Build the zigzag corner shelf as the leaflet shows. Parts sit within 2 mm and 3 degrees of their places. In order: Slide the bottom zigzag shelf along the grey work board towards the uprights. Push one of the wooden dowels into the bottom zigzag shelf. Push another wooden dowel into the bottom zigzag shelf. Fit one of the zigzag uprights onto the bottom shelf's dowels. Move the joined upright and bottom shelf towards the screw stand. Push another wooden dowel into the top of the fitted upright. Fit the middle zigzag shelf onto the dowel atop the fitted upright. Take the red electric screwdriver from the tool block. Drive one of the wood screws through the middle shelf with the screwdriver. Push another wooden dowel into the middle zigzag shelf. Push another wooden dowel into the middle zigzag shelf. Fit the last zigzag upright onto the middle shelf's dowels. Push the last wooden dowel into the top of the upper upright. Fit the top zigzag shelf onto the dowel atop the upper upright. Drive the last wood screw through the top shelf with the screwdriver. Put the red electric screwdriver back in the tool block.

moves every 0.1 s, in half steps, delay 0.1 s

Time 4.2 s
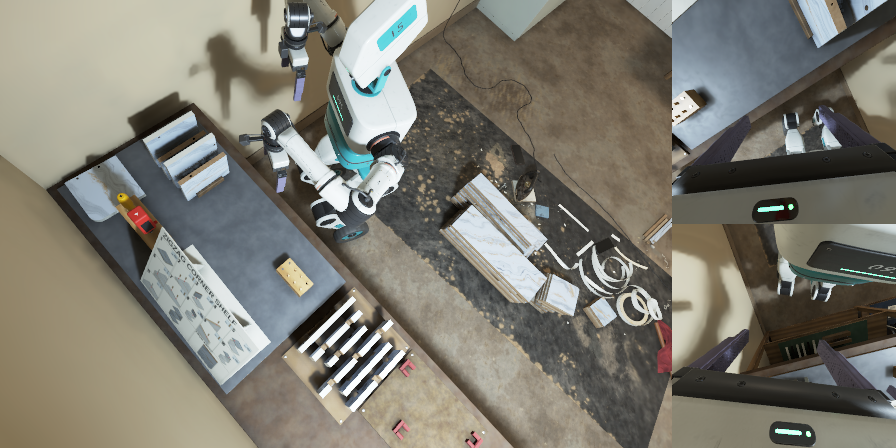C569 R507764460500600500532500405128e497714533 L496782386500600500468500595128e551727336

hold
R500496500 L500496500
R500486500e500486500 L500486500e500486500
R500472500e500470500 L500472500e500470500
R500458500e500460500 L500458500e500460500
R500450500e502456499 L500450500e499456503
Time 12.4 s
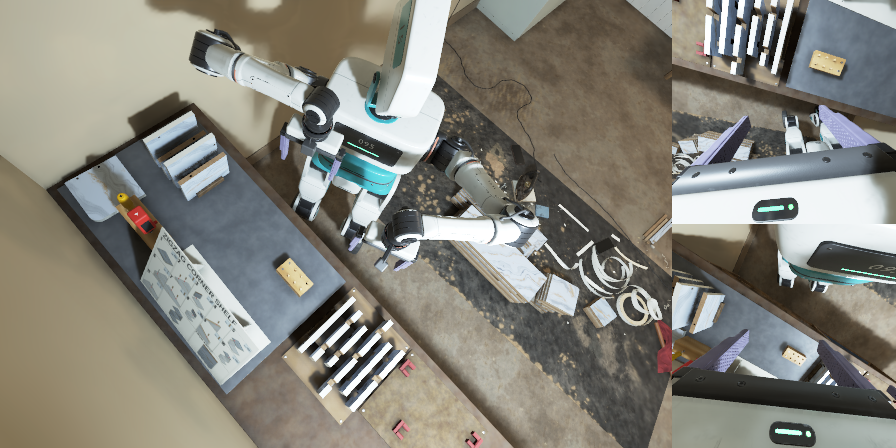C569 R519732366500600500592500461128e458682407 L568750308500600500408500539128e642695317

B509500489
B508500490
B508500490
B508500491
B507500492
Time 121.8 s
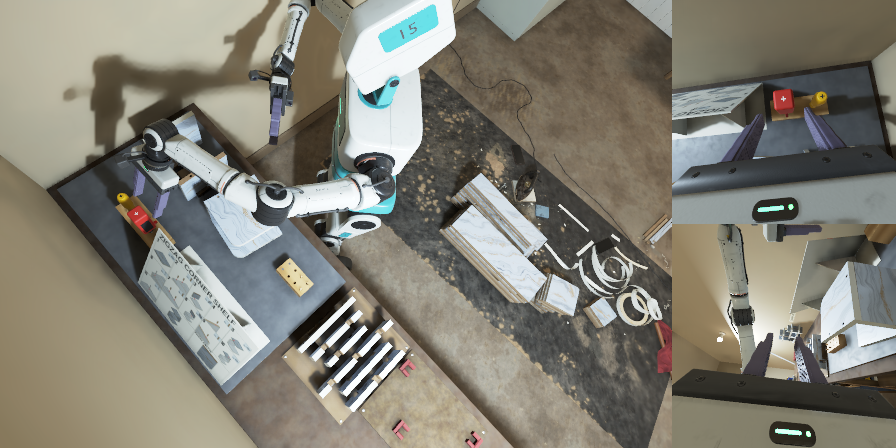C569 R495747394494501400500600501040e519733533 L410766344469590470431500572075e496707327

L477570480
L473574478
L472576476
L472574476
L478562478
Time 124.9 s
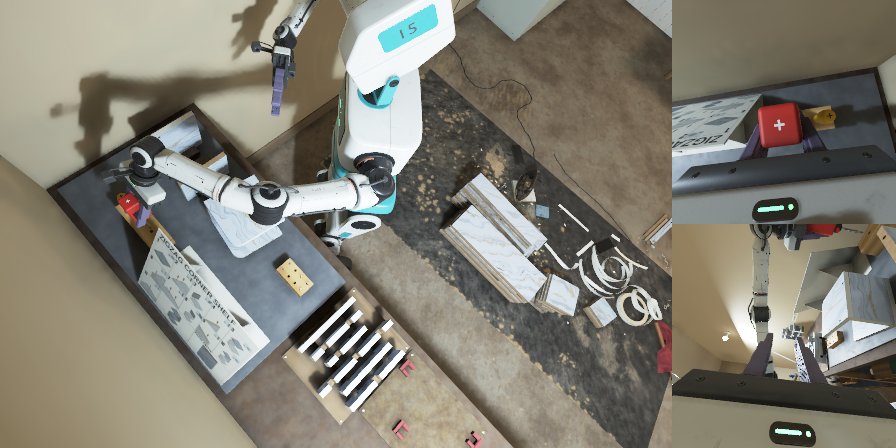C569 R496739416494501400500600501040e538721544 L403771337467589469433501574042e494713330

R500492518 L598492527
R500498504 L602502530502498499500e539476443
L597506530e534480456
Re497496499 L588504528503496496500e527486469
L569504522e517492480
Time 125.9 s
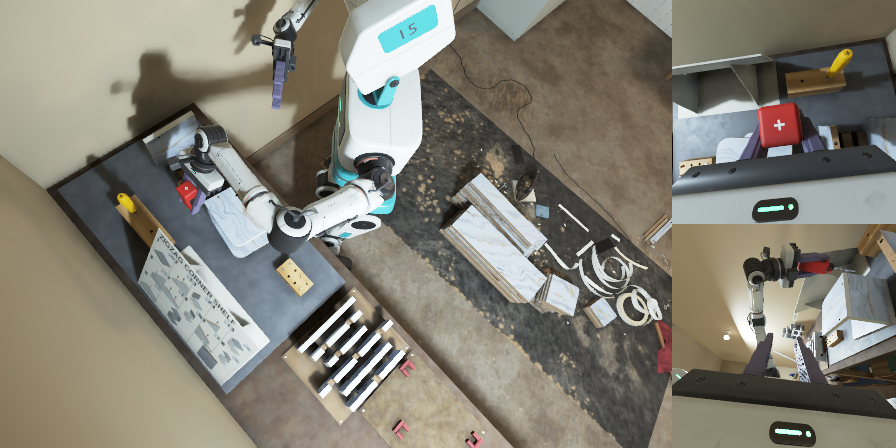C569 R496738419494501400500600501040e543719546 L437770347468590469431500572042e507704310

B500500501
B500500508
B500500521
L501500497 B500500536
L503500496 B500500549
L503498496 B500500559
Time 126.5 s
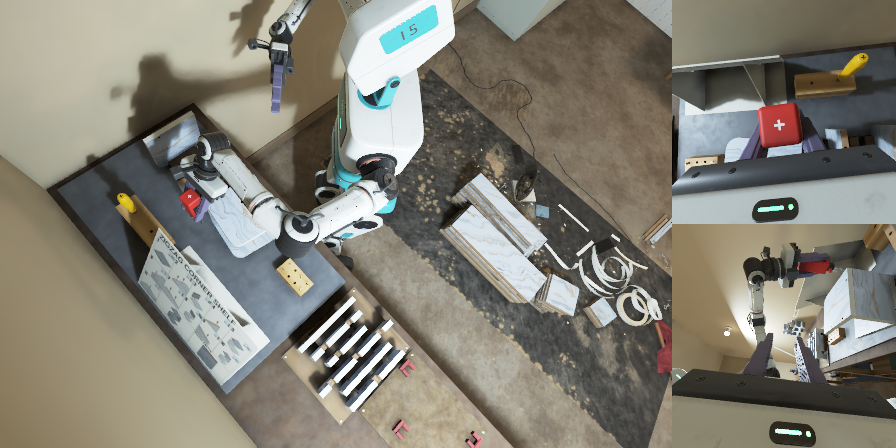C569 R496738414500501400500600501040e535719543 L441770339470590467427500568042e513704306

B500500566
R502500499 B500500570
B500500571
B500500568
R500498500499500498500 B500500561
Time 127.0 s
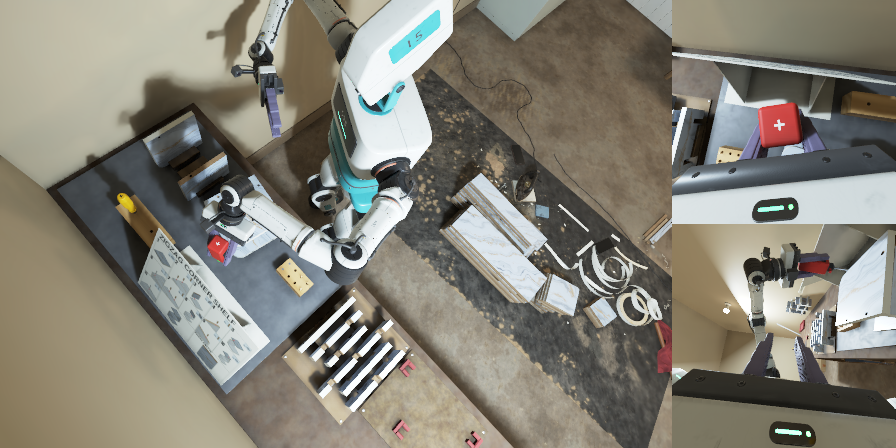C569 R498738393525501403500600501040e504719528 L464770306479590461412500548042e542704292

L501498502 B500500552
B500500541
R499500503 B500500527
L499498503 B500500512
L497498504
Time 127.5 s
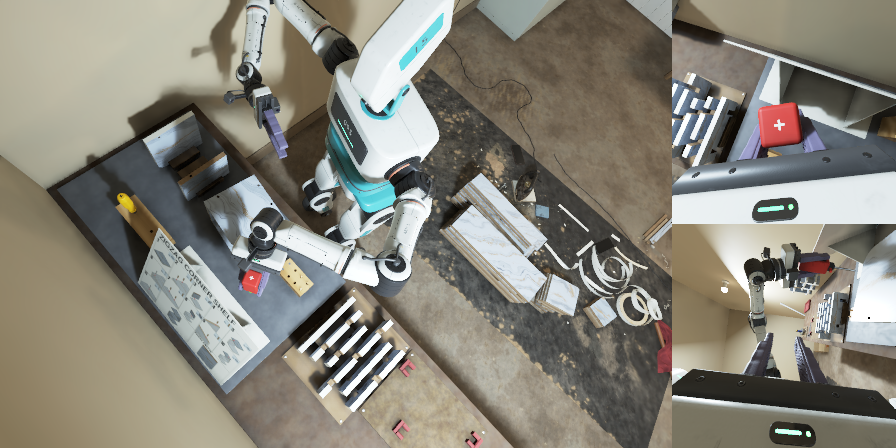C569 R503738378542500409500600501040e484720512 L486770287486590458405500531042e564704287

R499500503
hold
hold
L518498518
L537500538
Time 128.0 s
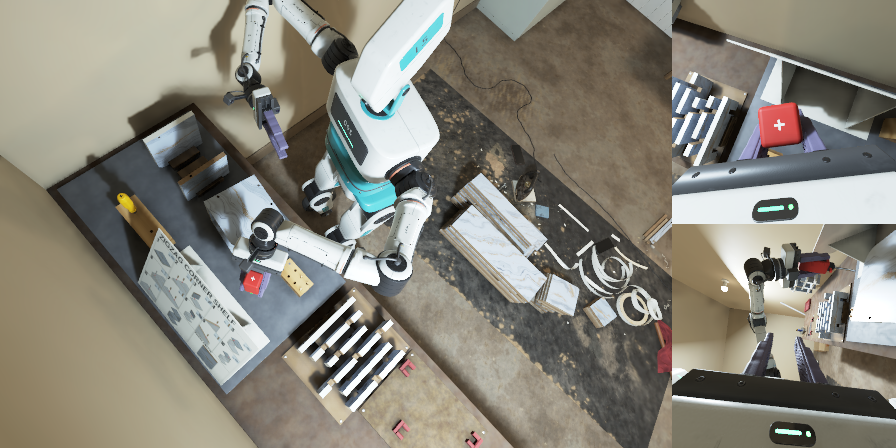C569 R503738378542500409500600500040e484720512 L486770287487590458405500531042e564704288

L552500555500498500500
L563502565
L571502572502498499500
L573504575502498499500e515488499
L568508569e506486504
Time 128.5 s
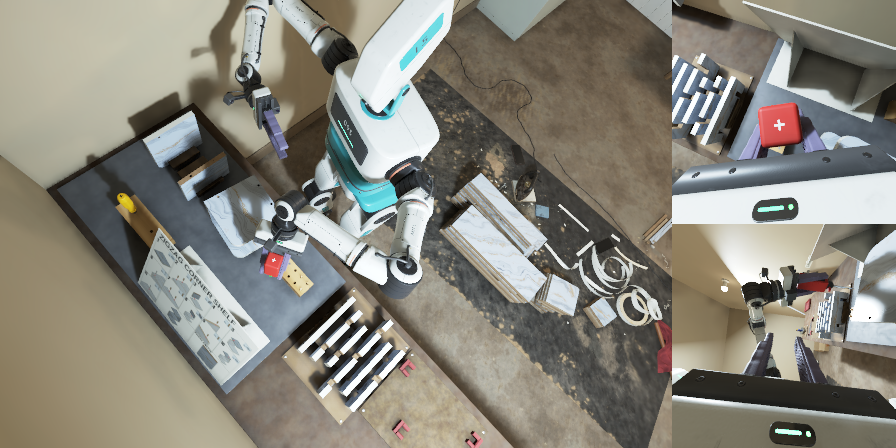C569 R503738378543500409500600500040e484720512 L500771301486590458405500530042e570702286

L555512557501498497500e498490505
L534522537e492502502
L515528517502498499500e491508500
L505518506e496504500
L504506503
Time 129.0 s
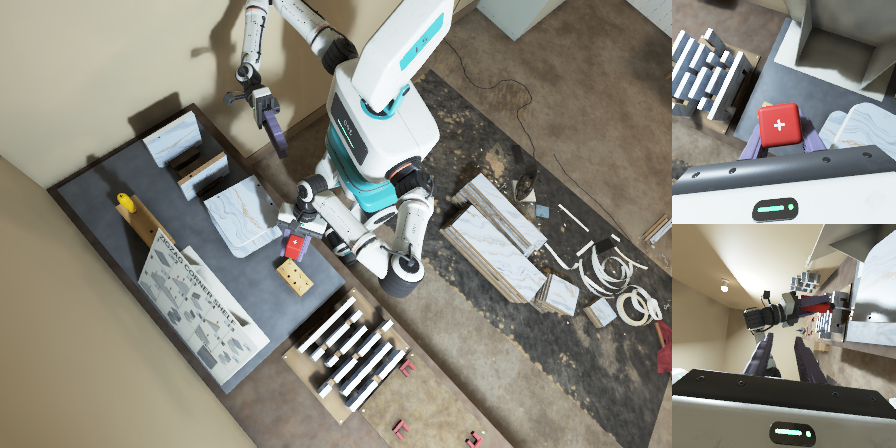C569 R503738378543500409500600500040e484720512 L512776314487590458404500528042e569701286

hold
hold
hold
L499516498
L499532498500502500500
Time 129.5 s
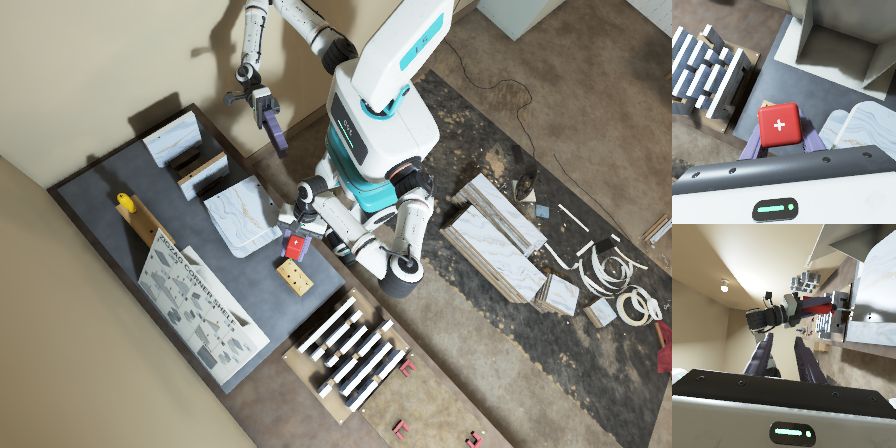C569 R503738378542500409500600500040e484720512 L513777314487590458404500528042e569702286

L499532498
L500524500
L503518501
L501512502
L498508501
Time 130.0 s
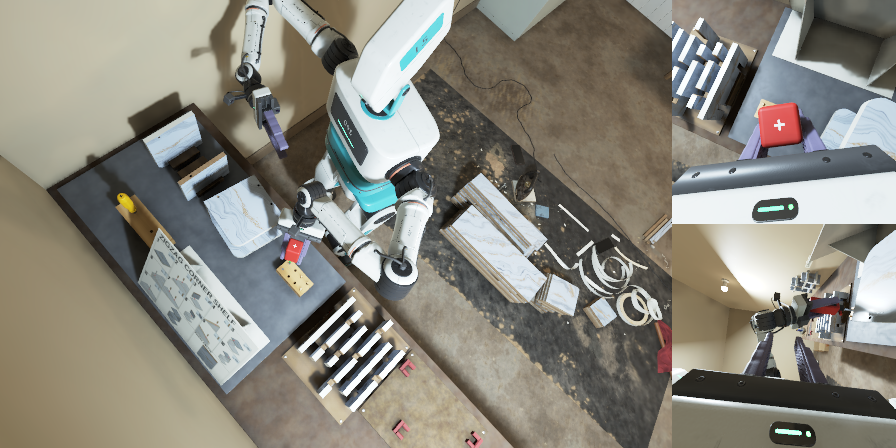C569 R503737378542500409500600500040e484720512 L513784314487590458404500529042e568705286

hold
L501506497
L504504498
L504504500
L504504503
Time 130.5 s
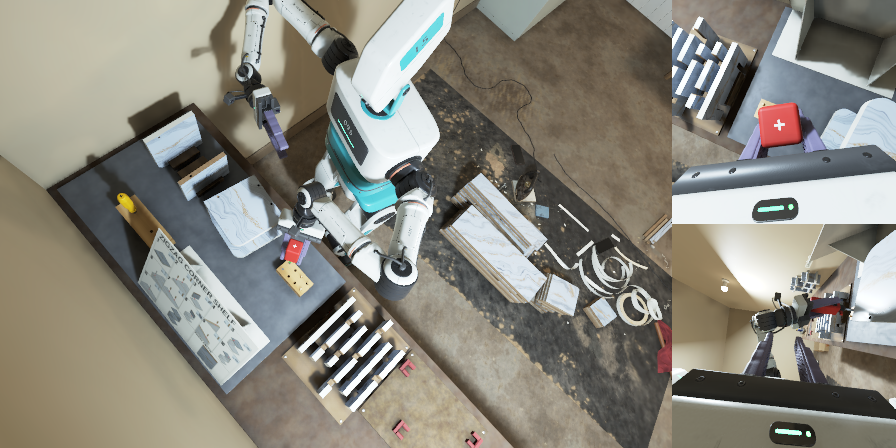C569 R503738378542500409500600500040e484720512 L513785313487590458404499529042e568706285

L502504504
L497504504
L498504501
L501500497
L502484499
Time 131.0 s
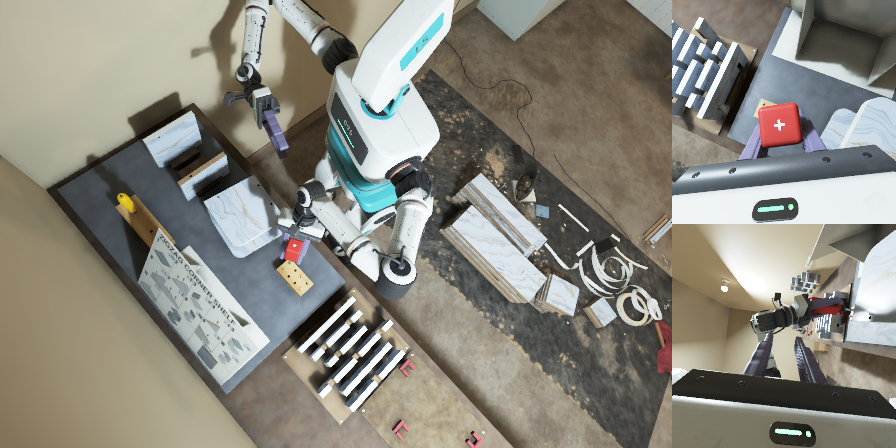C569 R503738378542500409500600500040e484720512 L512785314487590458404500529042e567705286

L500464500
L500446500
L500440500
L500448500e511474508
L500464500e508478507
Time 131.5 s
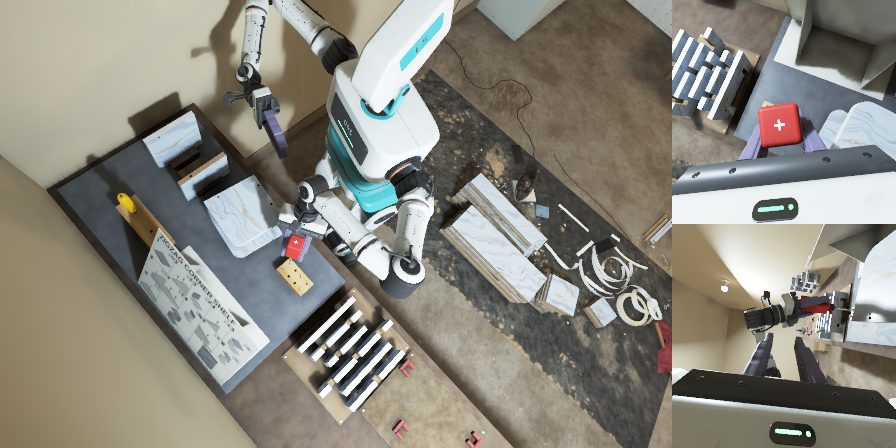C569 R503737378542500409500600500040e484720512 L513774314487590459404500529042e570702286

L500482500
hold
L500498500
hold
L498494501
L496472504500502500500
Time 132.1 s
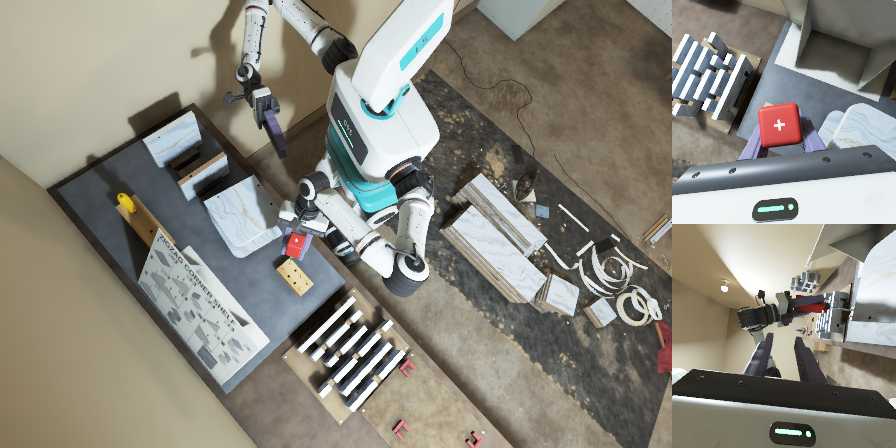C569 R503738378542500409500600500040e484720512 L513770314487590459404500529042e572699287

L487448511500506500500
L474426520500512500500
L461412529500518500500
L451406536500522500500
L446408540500526500500e475458539
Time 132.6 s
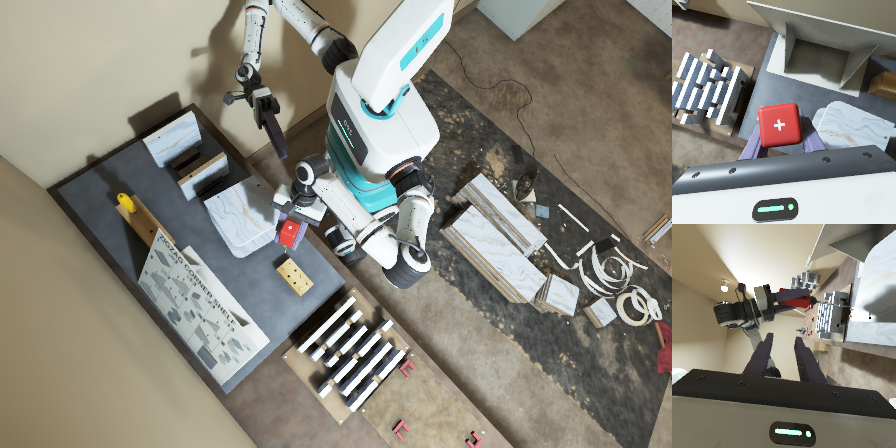C569 R503738378542500409500600500040e484720512 L506753318483590460408500539042e570693290

L435418548498526501500
L425432555498526501500
L415456562500526500500
L410474567501526502500
L407488569499526503500
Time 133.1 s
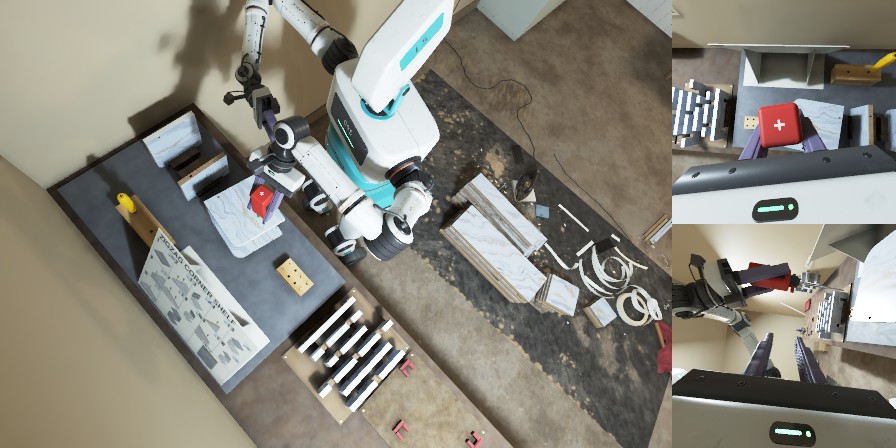C569 R503738378542500409500600500040e484720512 L486735333475591466420501560042e558685303

L405496570499524503500
L406500571501524502500e442506567
L407500569502524504500e445508570
L413502563499522503500e451514567
L425508555499520503500
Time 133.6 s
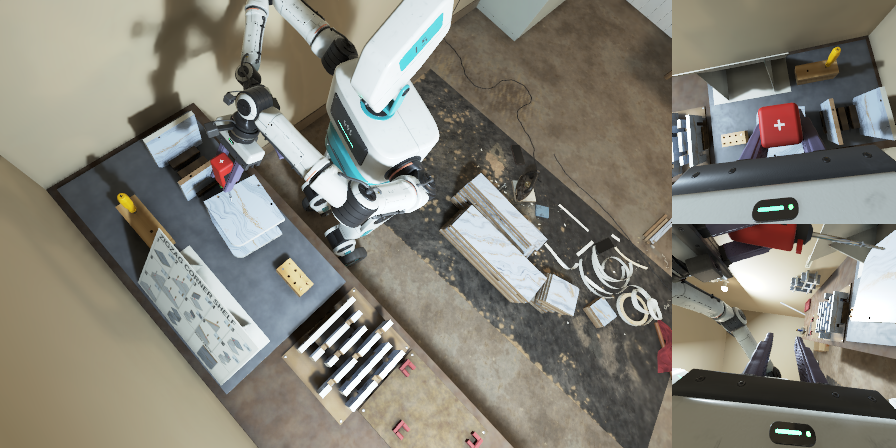C569 R503738378542500409500600500040e484720512 L461734352468591472436501577042e541686322

L451520536
L477528516501506502500
L493520504
hold
hold
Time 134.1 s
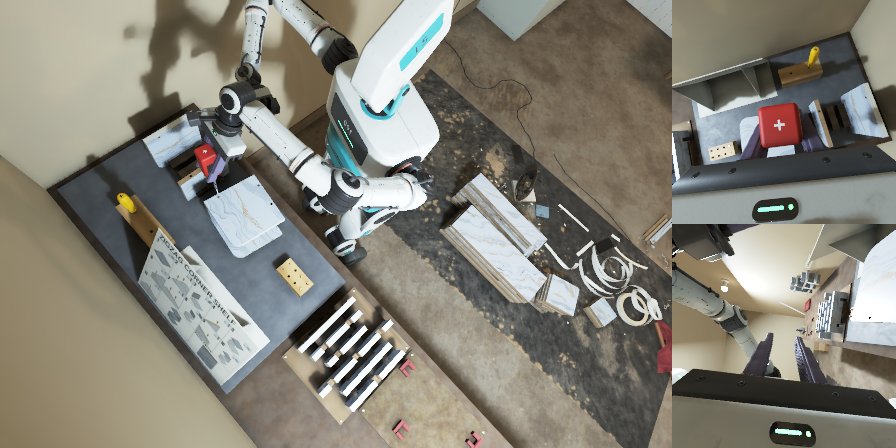C569 R503738378542500409500600501040e484720512 L451739359465590475443500582042e533691330

hold
hold
L500514500499498503500
L500528500
L500530500500498500500
L502526499
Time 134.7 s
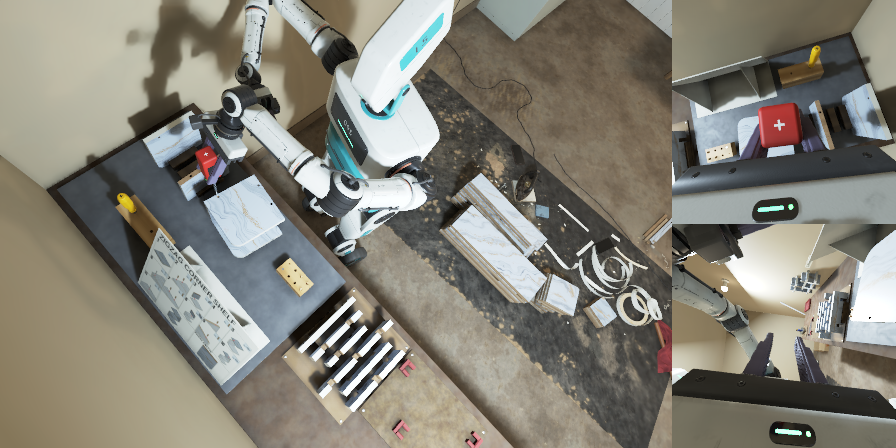C569 R503738378542500409500600500040e484720512 L451744359464590474442500581042e533692329

L501524502
L500522500
L500518500
L502514499
L503510501
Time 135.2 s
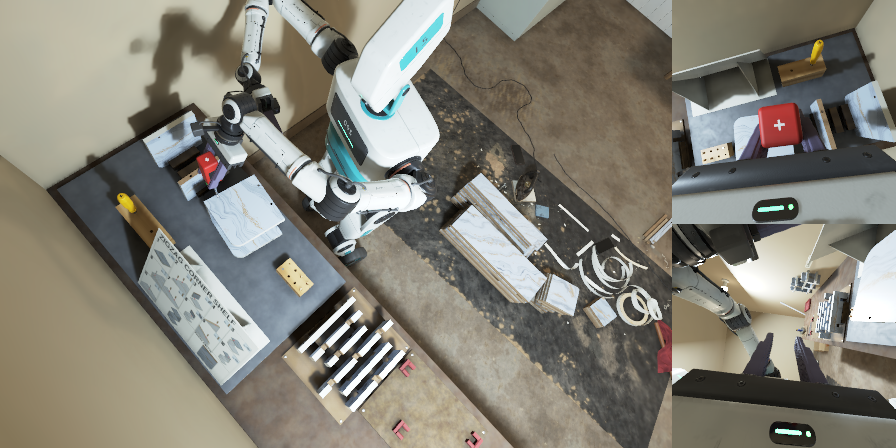C569 R503738378542500409500600500040e484720512 L451749359464590474441500581042e532694328

hold
hold
hold
L500508500
L500502500
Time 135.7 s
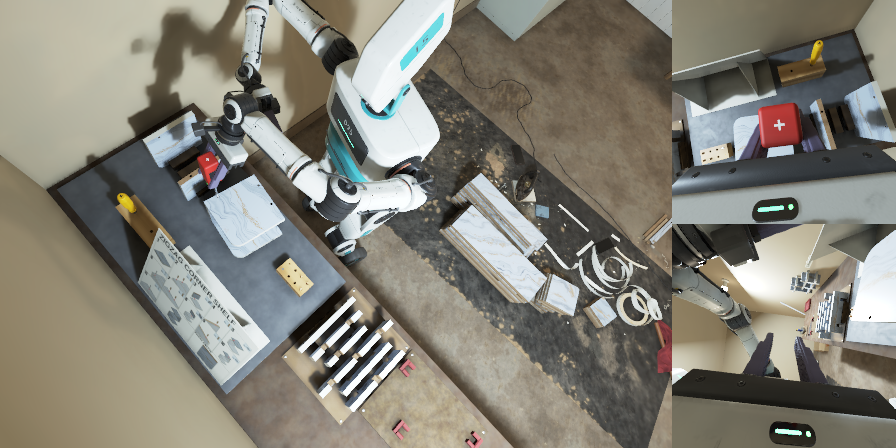C569 R503738378542500409500600500040e484720512 L451749359464590474441499581042e532694327

L501494502
L499494503
L498494505
L496496506
L496496506
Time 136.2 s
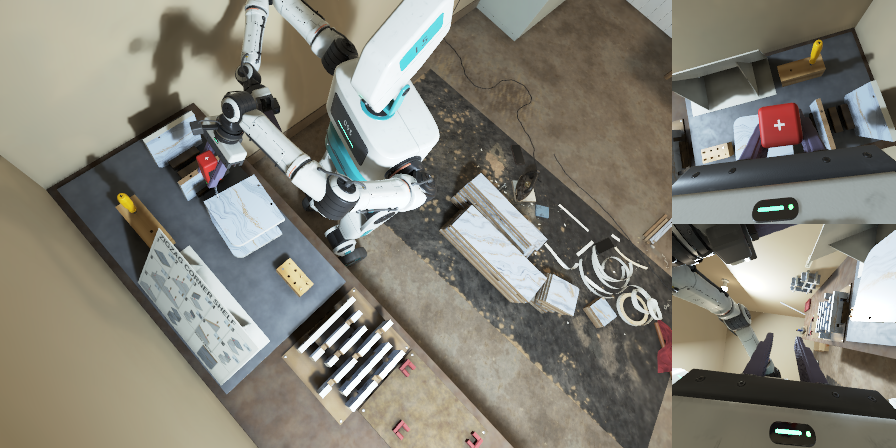C569 R503738378542500409500600500040e484720512 L451749360465590474441500581042e532694328

hold
hold
L503496496
L504498494
L504498496
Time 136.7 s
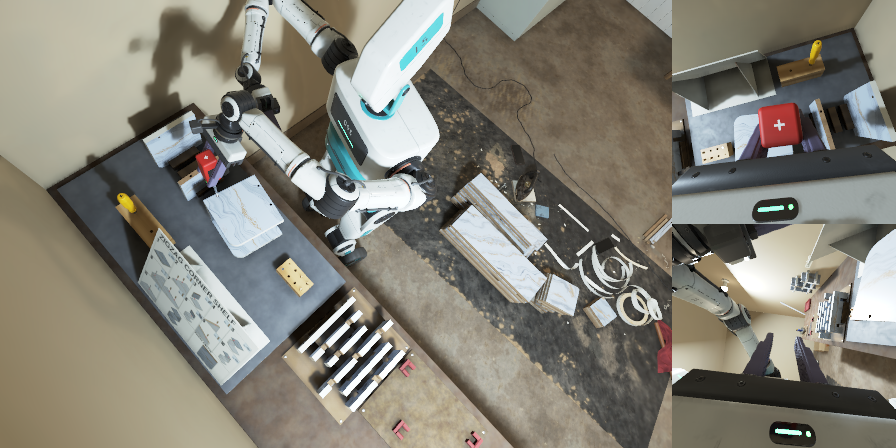C569 R503738378542500409500600500040e484720512 L451748360465590474441500581042e532694329

L504500498
L502504499
L500508500
L500508500
L501510502
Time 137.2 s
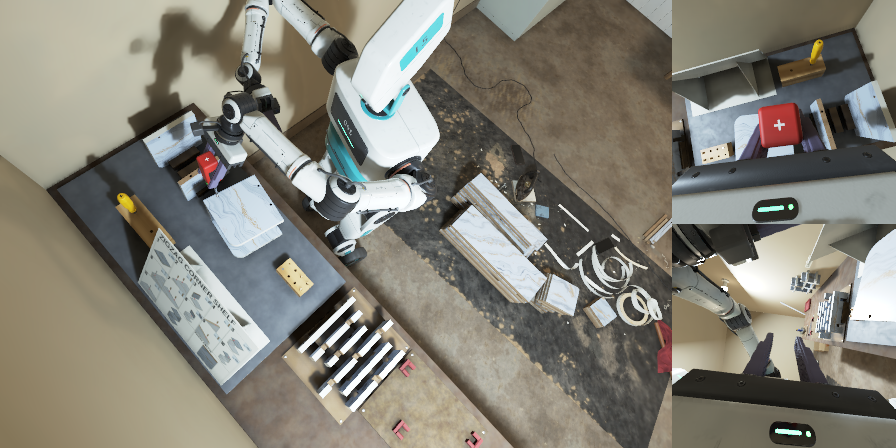C569 R503737378542500409500600500040e484720512 L451749359464590474441500581042e532694328

hold
hold
hold
hold
L500502500
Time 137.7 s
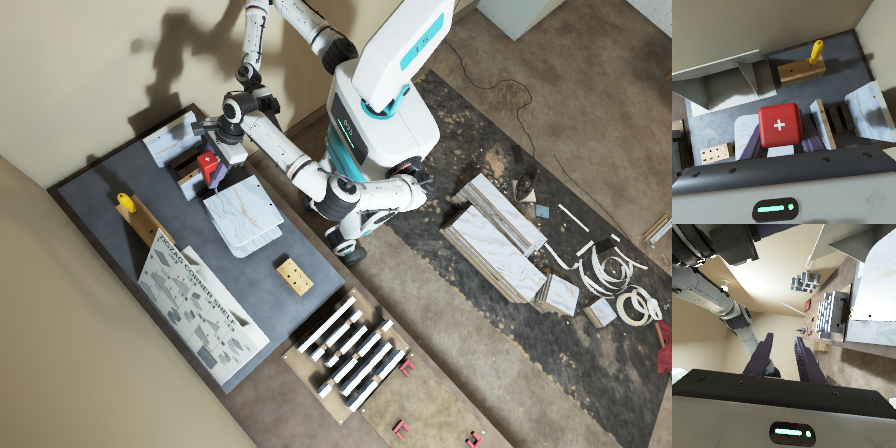C569 R503738378542500409500600500040e484720512 L451749359464590474441500581042e532694328

L500494500
L497494504
L496494506
L496496506
L497496504
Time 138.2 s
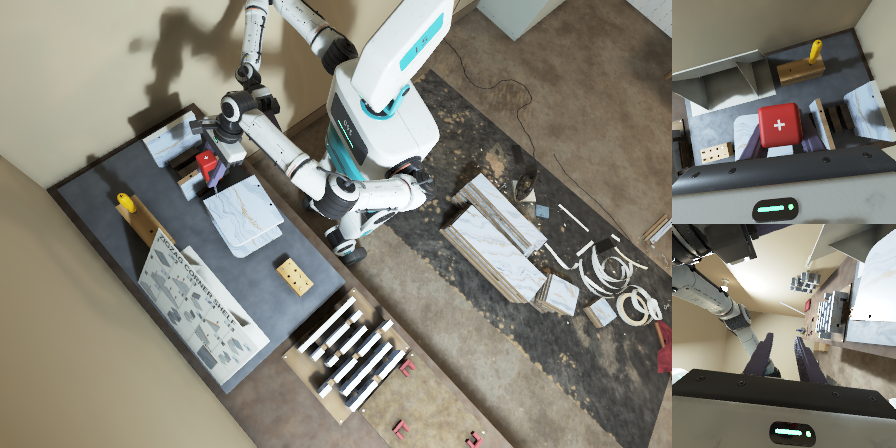C569 R503738378542500409500600500040e484720512 L451749360465590474441500581042e532694329

hold
hold
L502498499
L504498496
hold
hold
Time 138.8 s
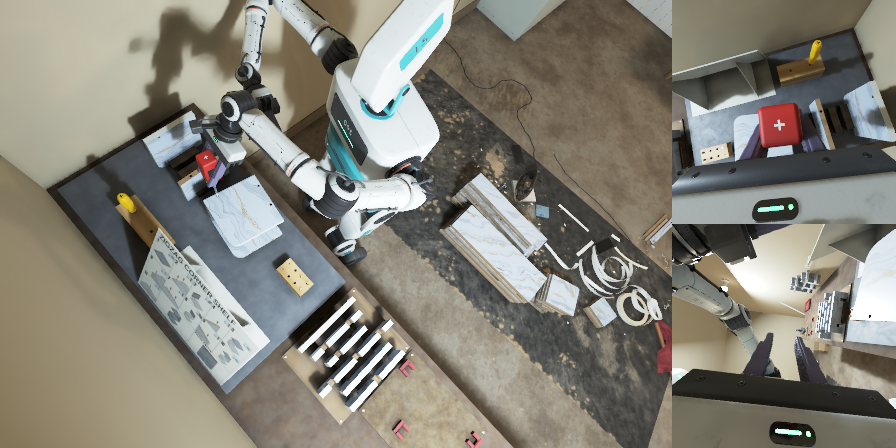C569 R503738378542500409500600500040e484720512 L451749360465590474441500581042e532694329

L500504500
L500508500
L502508499
L502510499
hold
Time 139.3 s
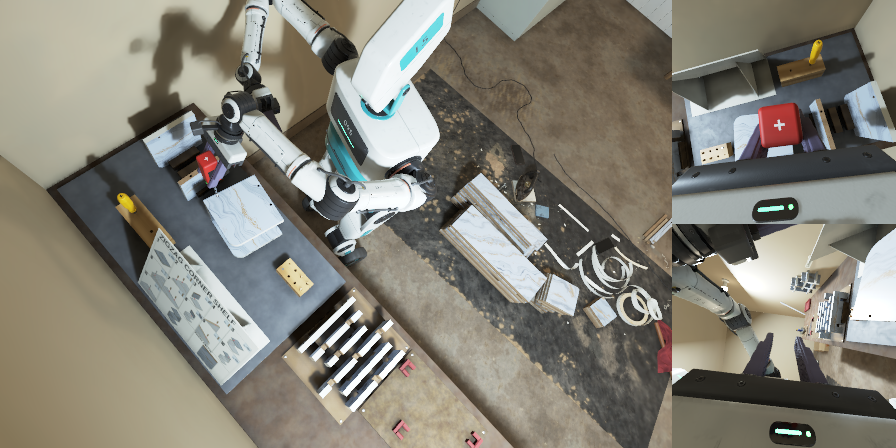C569 R503737378542500409500600500040e484720512 L451749360464590474441500581042e532694328

hold
hold
hold
L501502502
L500494500
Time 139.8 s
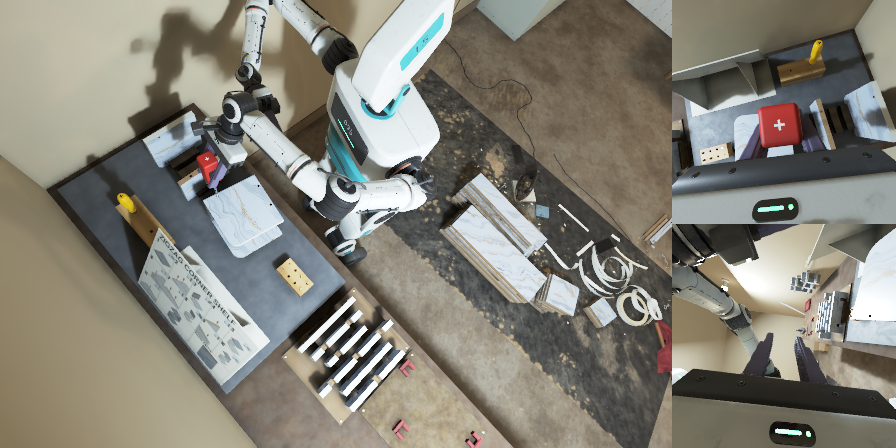C569 R503738378542500409500600500040e484720512 L451749360464590474441500581042e532694328

L501494497
L504494494
L507496492
L507496492
hold
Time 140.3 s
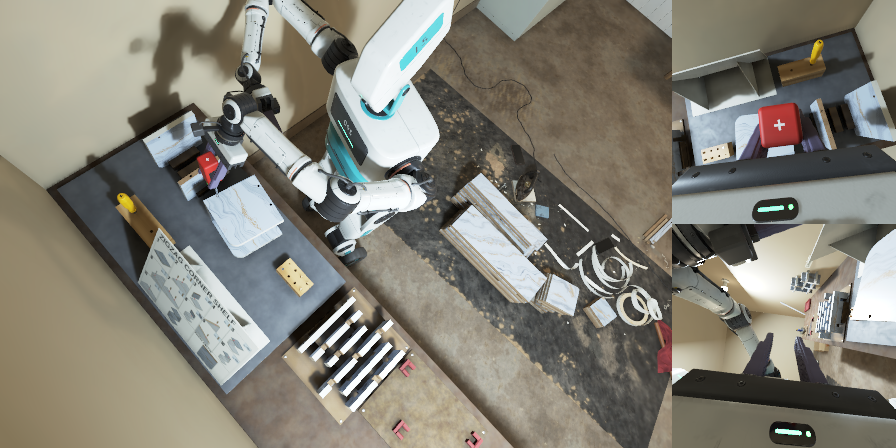C569 R503738378542500409500600500040e484720512 L452749359464590475442499581042e533694327

hold
L499498503
L496498506
hold
L499500503
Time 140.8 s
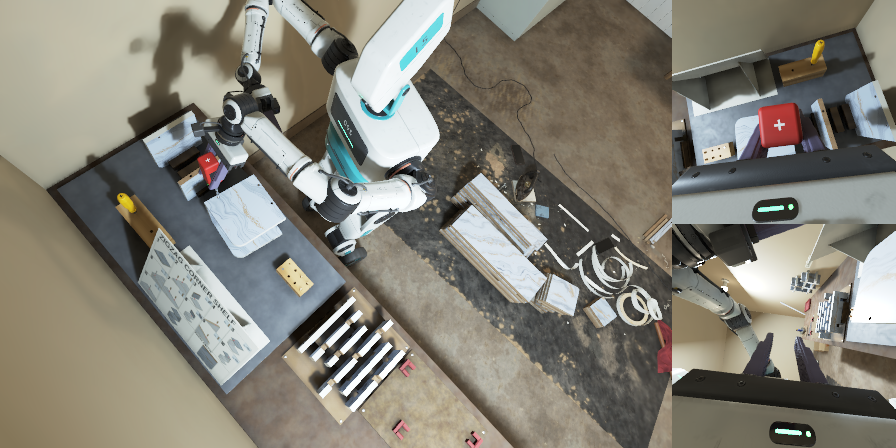C569 R503738378542500409500600500040e484720512 L452748359465590474441500581042e532694327

L500504500
L500508500
L500508500
L501510502
hold
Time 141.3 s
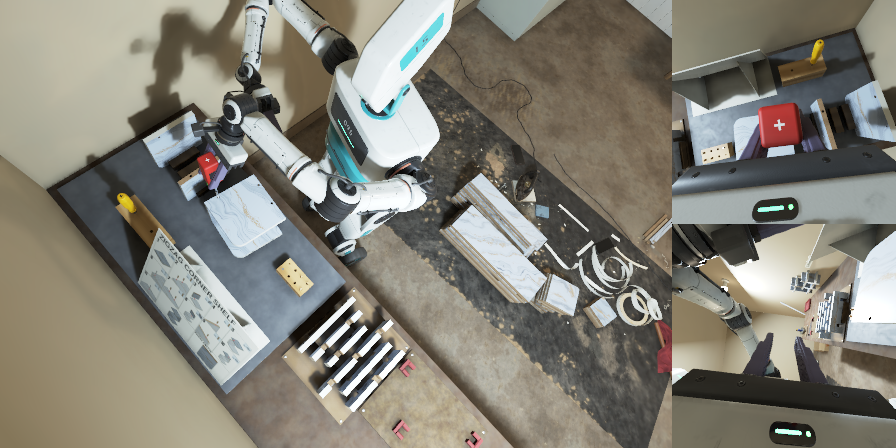C569 R503737378542500409500600500040e484720512 L452749359464590474441500581042e532694327

hold
hold
hold
L500502500
L502494499
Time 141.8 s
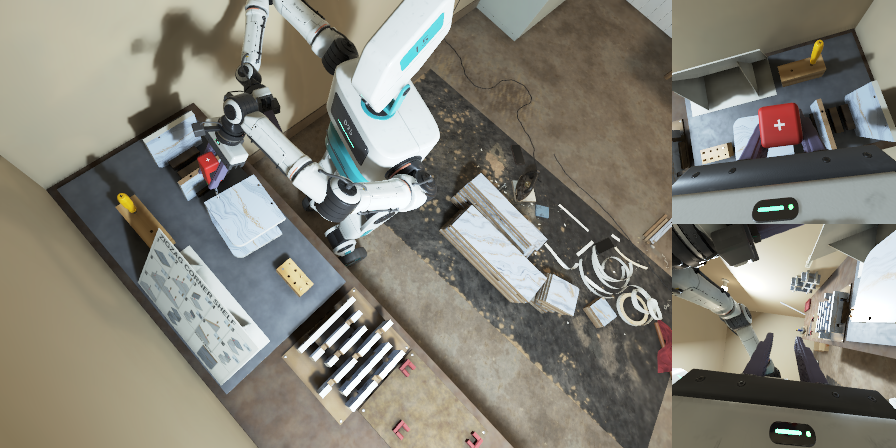C569 R503738378542500409500600500040e484720512 L452749359464590474441500581042e532694327

L501494497
L504494496
L505496493
L504496494
hold
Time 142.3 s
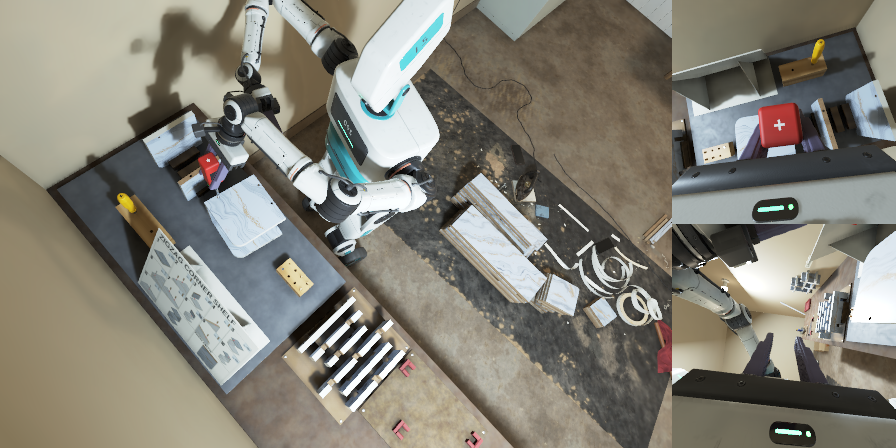C569 R503738378542500409500600500040e484720512 L452749358464590475442500581042e533694326

hold
L499498503
L496498506
hold
L499500503
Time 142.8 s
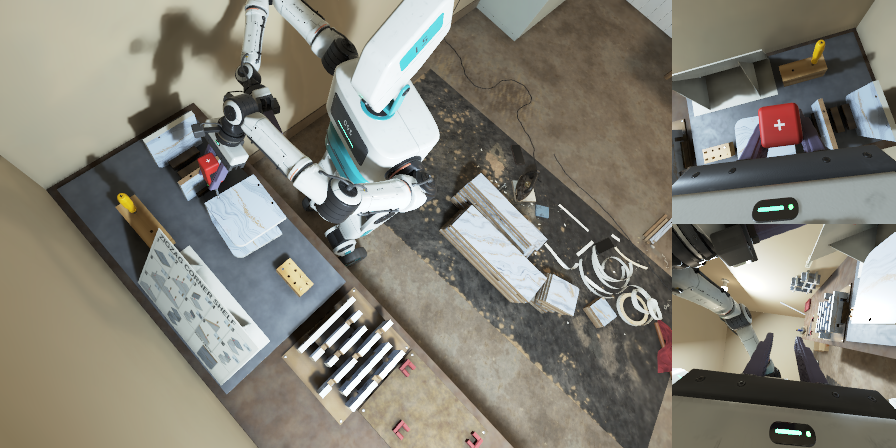C569 R503738378542500409500600500040e484720512 L452749358465590474441500581042e533694327

L501504502
L501508502
L500508500
L500510500
hold
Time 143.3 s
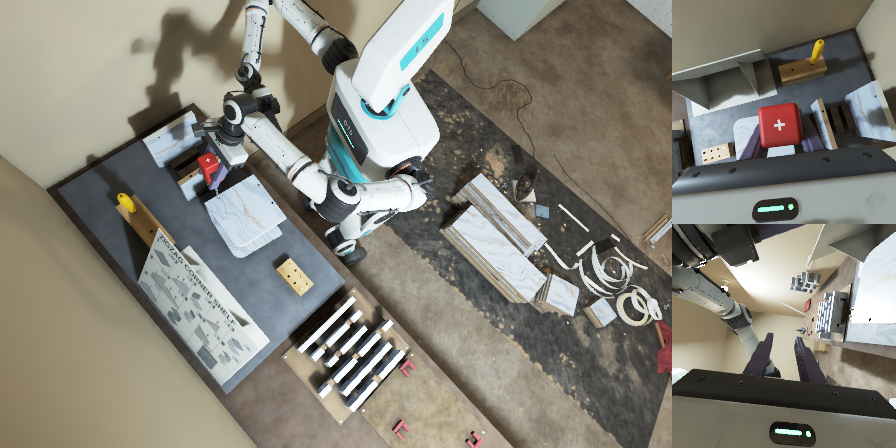C569 R503737378542500409500600500040e484720512 L452749359464590474441500581042e532694327

hold
hold
hold
L502502499
L500494500
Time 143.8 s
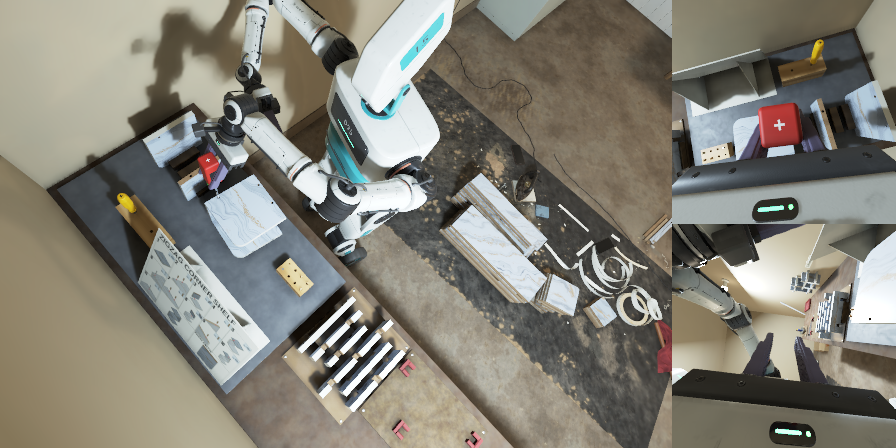C569 R503738378542500409500600500040e484720512 L452749359464590475441499581042e532694327

L497492504
L494494510
L493496513
L493498513
L495498507
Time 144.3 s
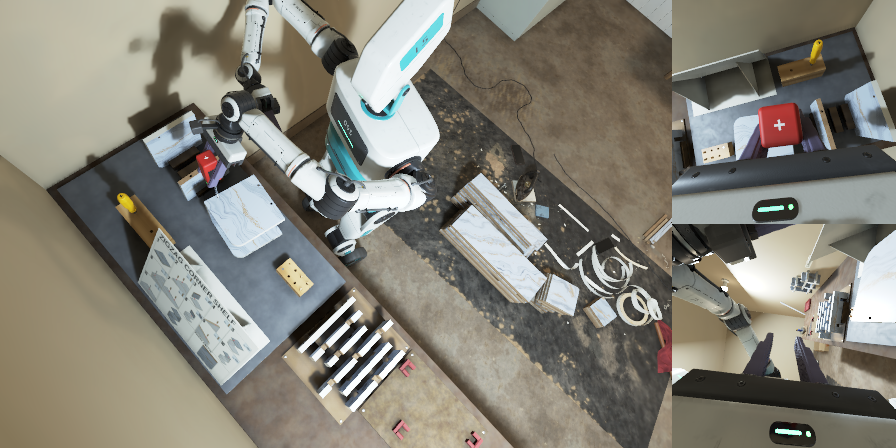C569 R503738378542500409500600500040e484720512 L451749360465590474441501581042e531694329

hold
L503498496
L505498493501500502500
hold
hold
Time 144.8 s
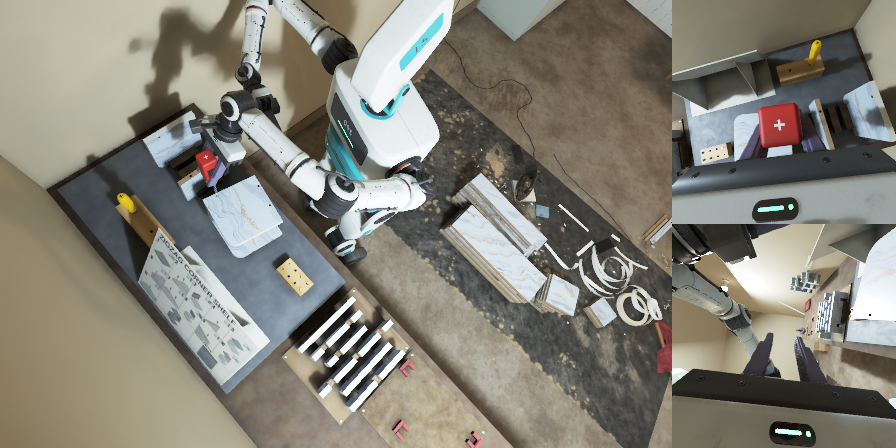C569 R503738378542500409500600500040e484720512 L451749360464590475441500581042e531694329

L501502502
L501508502
L500508500
L502510499
hold
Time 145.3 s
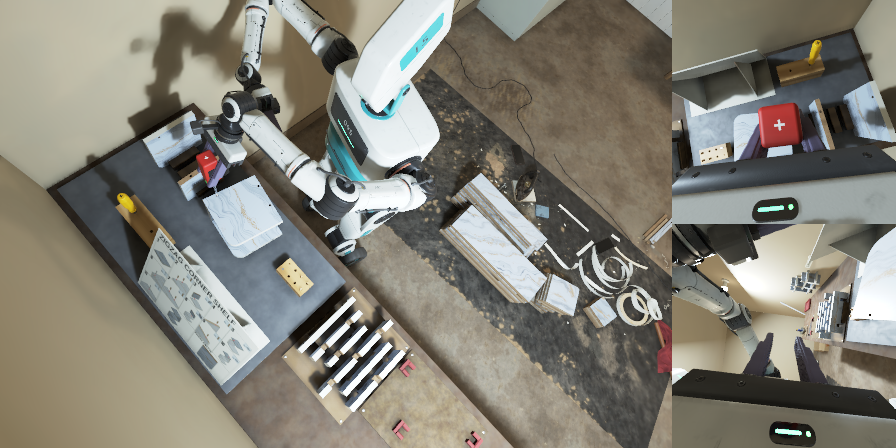C569 R503737378542500409500600500040e484720512 L451749360464590474441500581042e531695328

hold
hold
hold
hold
L501496497
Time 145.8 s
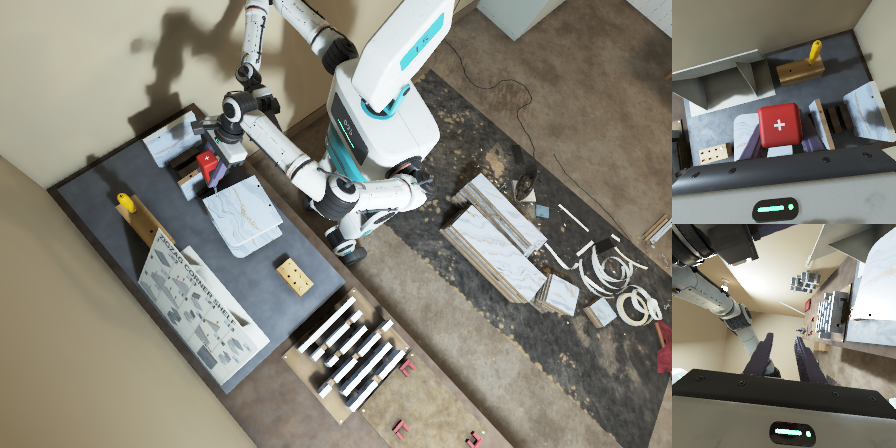C569 R503738378542500409500600500040e484720512 L451749360464590475441499581042e532695328

L501482497
L501468497
L504464498
L504464498
L501468497
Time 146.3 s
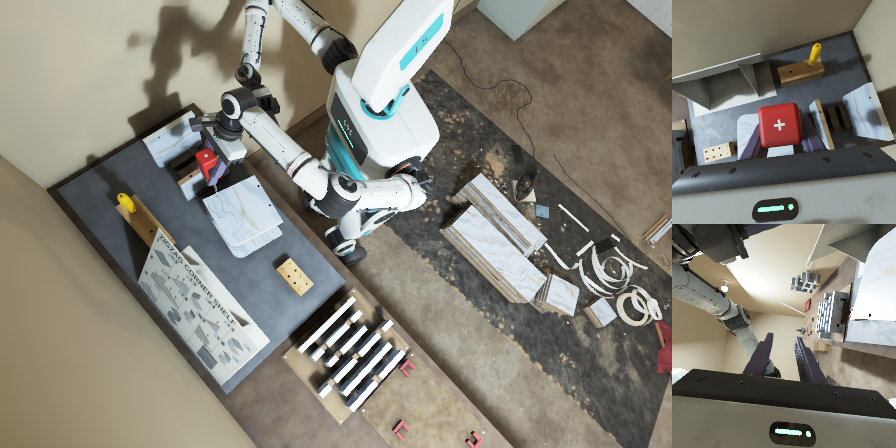C569 R503738378542500409500600500040e484720512 L451744360464590475441500581042e532693329

L501480497
hold
hold
hold
L498510505
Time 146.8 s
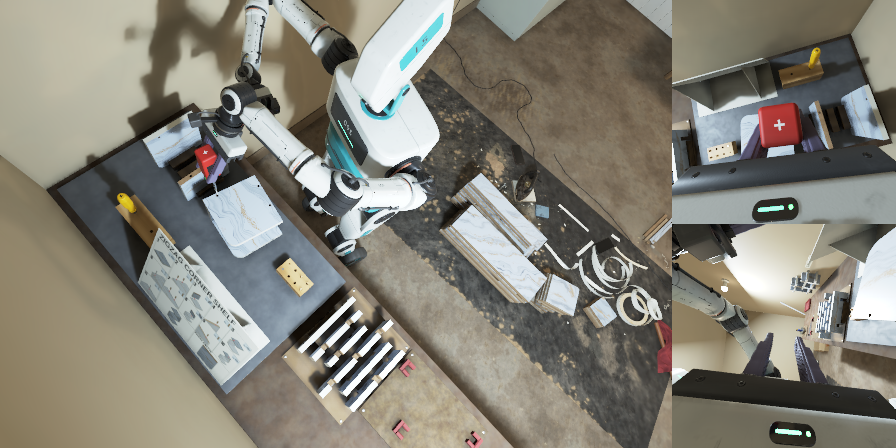C569 R503738378542500409500600500040e484720512 L451740359464590475441500581042e533691330

L496522509
L496526506
L498522501
L502520499
L502518499
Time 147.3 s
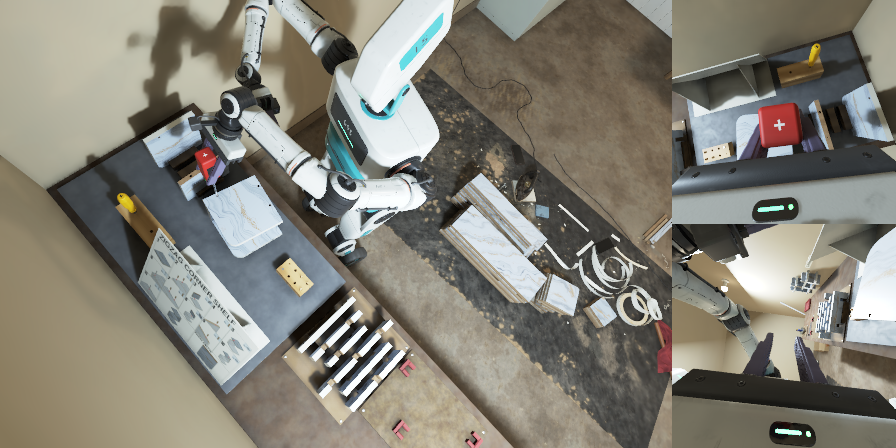C569 R503738378542500409500600500040e484720512 L451746360464590474441500581042e532693329

L502510499
L503500496
L504496496
L504498496
L504498498
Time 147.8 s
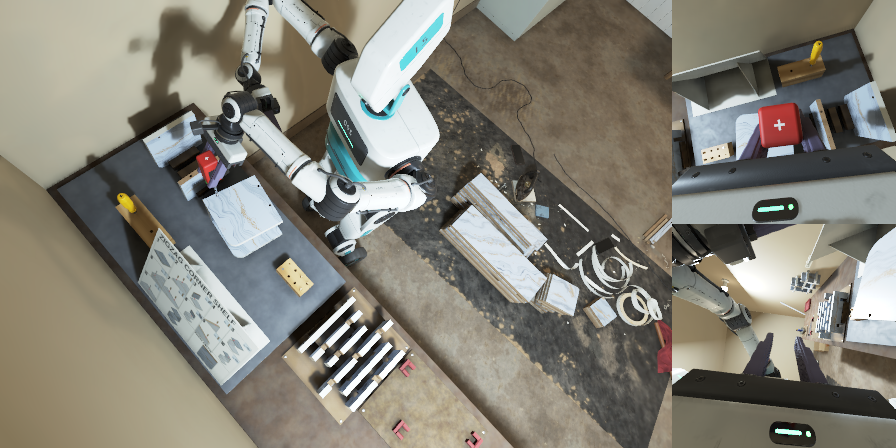C569 R503738378542500409500600500040e484720512 L451748359464590475441500581042e532694328

hold
hold
hold
hold
L502498499
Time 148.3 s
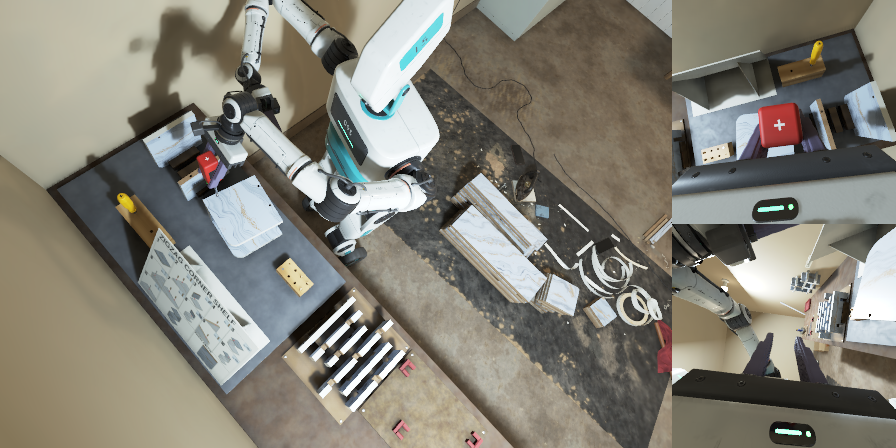C569 R503738378542500409500600500040e484720512 L451748359464590475441500581042e532694327

L503498496
hold
L503498496
hold
hold
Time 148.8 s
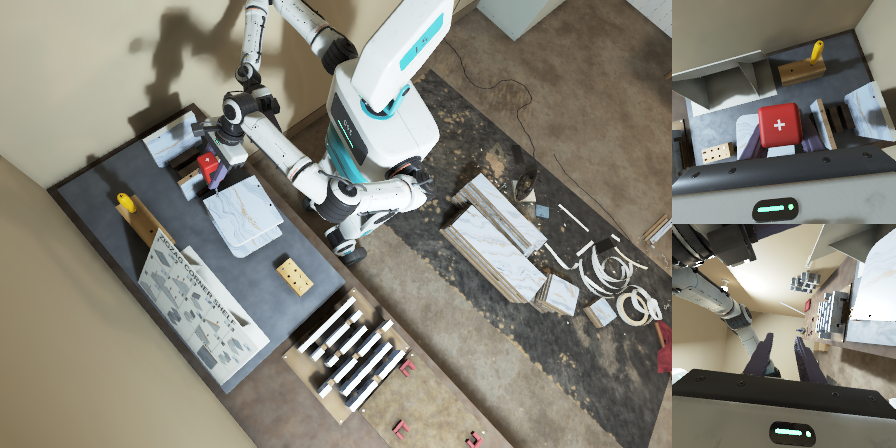C569 R503738378542500409500600500040e484720512 L452748359464590475441499581042e533694327

L502498499
hold
hold
L502498499
L504498498
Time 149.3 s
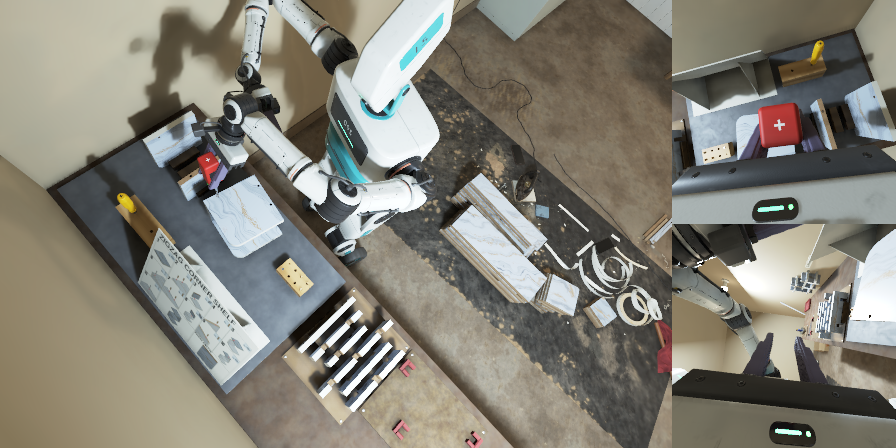C569 R503738378542500409500600500040e484720512 L452748358464590475441499581042e533694326

hold
L502498499499500498500
L499498503
L496498506
L496498506
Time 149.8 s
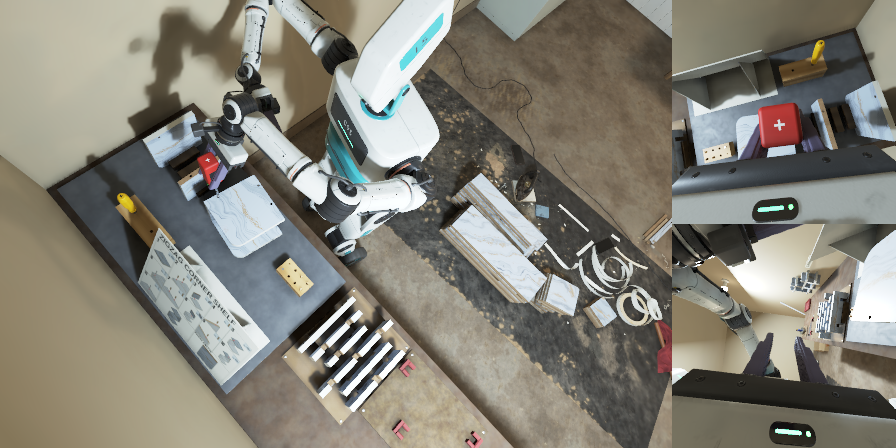C569 R503738378542500409500600500040e484720512 L452748358465590474441500581042e533694327

L496500506
hold
L501502502
L500506500e504496498
L500508500
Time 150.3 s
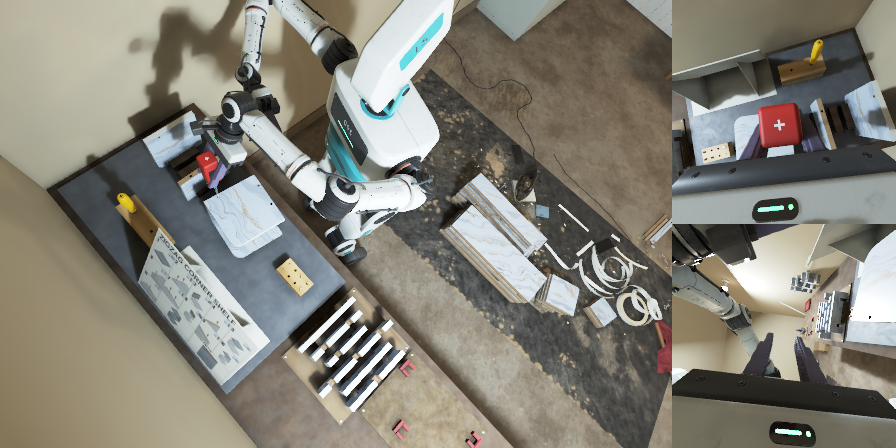C569 R503738378542500409500600500040e484720512 L451749359465590474441500581042e532694328

L501506502
L501506502
hold
hold
hold
